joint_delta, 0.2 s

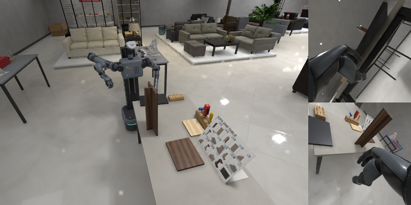R joints 27 125 -15 117 136 -51 -18, 496 -343 1019, 2 0 -100, 82 58 2, 45, tips 17 16 124, 26 78 124, 6 78 124, -15 78 121. L joints -40 48 -29 106 -126 -57 137, 335 242 663, 88 18 -45, -48 26 -84, 41, tips 17 -18 123, 26 -75 125, 6 -76 124, -15 -76 121. Torso joints 511. Base. Camera 2069 -386 1799, -79 27 -56, 34 94 -1

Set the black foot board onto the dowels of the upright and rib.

R501500501498501497500500t500500500i500500500r500500500 L525500481487457444572501t500501500i500500500m500500500r500500500 T498 B500500500
